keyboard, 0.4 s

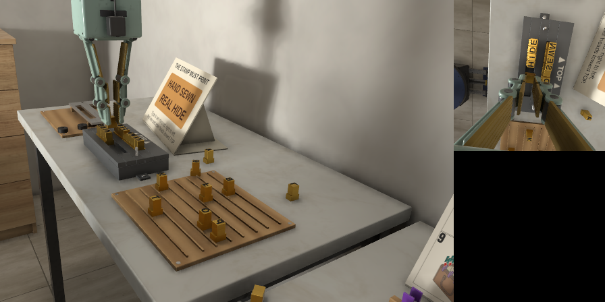R -238 260 864, 1 100 0, 83 0 56, 15. Camera 369, 2 36 93, 100 -6 0

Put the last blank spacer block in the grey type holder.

> a1 f31 w1 q1 x15
